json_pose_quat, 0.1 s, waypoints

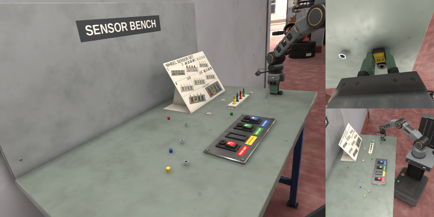R -79 -562 21, 0 0 -100, -89 -45 0, 29. Base. Camera 962 292 435, -34 -87 -34, -90 41 -13
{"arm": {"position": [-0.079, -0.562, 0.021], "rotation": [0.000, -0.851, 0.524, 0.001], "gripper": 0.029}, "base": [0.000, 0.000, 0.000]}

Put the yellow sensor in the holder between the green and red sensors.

{"arm": {"position": [-0.079, -0.562, 0.025], "rotation": [-0.001, -0.854, 0.521, 0.001], "gripper": 0.000}}
